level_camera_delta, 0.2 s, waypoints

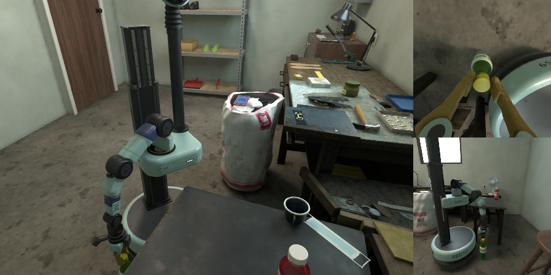R -346 940 667, 0 100 0, 5 0 100, 30. Camera 1167, 0 49 87, 100 0 0

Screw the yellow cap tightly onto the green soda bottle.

R500506500500500500491
